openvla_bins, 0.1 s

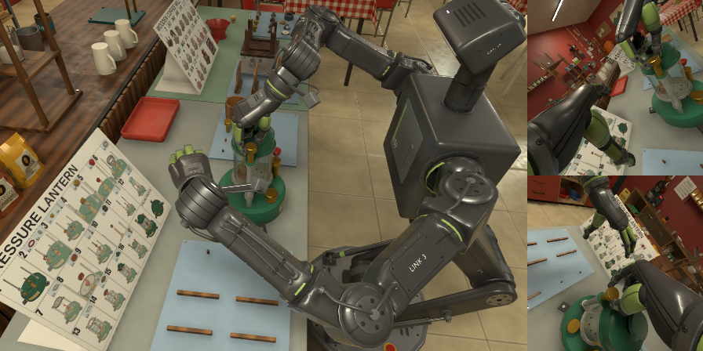R -31 -66 823, -7 70 71, -94 20 -29, 7, tips 6 31 124, 24 61 125, 6 45 69, -10 42 62, -22 41 56. L -136 22 766, -15 39 91, 26 90 -35, 96, tips 15 24 116, 21 -118 117, 4 -118 118, -12 -119 114, -28 -114 95. Base. Camera 808, 5 -71 -71

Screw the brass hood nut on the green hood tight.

128 128 128 128 128 128 0 129 128 128 127 128 128 128 128 128 128 128 128 128 128 128 128 128 128 128 128 128 255 128 128 128 128 128 128 128 128 128 128 128 128 128 128 128 128 128 128
